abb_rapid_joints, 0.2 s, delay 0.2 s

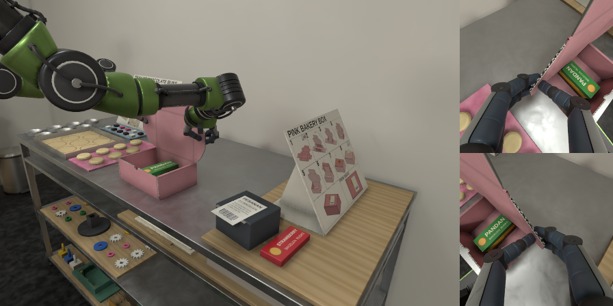R joints 5 35 53 54 -104 23, 706 -112 179, 42 53 -74, 79 -62 0, 0, tips 0 -9 143, 12 3 144, -12 13 145. L joints 13 22 74 56 -103 34, 667 194 179, 54 -41 -74, -60 -80 0, 0, tips 0 11 143, 12 -1 144, -12 -12 145. Torso joints 747. Base. Camera 190 -832 463, 62 70 -35, 76 -65 2
T_ROB_R: MoveAbsJ [5.3,35.2,53.0,53.7,-103.9,22.7], vmax, fine, tool0;
T_ROB_R: g_MoveTo 0.0;
T_ROB_R: Set_thumb [0.0,-9.0,142.6];
T_ROB_R: Set_index [11.5,2.5,144.2];
T_ROB_R: Set_middle [-11.5,12.8,145.0];
T_ROB_L: MoveAbsJ [13.4,22.0,74.4,56.1,-103.1,33.8], vmax, fine, tool0;
T_ROB_L: g_MoveTo 0.0;
T_ROB_L: Set_thumb [0.0,10.7,142.8];
T_ROB_L: Set_index [11.5,-1.2,143.9];
T_ROB_L: Set_middle [-11.5,-11.7,145.1];
Set_torso [747.2];
Set_base [0.0,0.0,0.0];

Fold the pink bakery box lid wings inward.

T_ROB_R: MoveAbsJ [4.4,22.7,72.8,56.4,-97.7,35.9], vmax, fine, tool0;
T_ROB_R: Set_thumb [0.0,8.4,133.9];
T_ROB_R: Set_index [11.5,-12.0,136.3];
T_ROB_R: Set_middle [-11.5,-2.3,138.1];
T_ROB_L: MoveAbsJ [11.4,11.8,88.5,56.2,-94.0,44.1], vmax, fine, tool0;
T_ROB_L: Set_thumb [0.0,-6.5,134.0];
T_ROB_L: Set_index [11.5,12.7,136.9];
T_ROB_L: Set_middle [-11.5,3.9,138.3];
Set_base [0.1,-0.1,0.0];
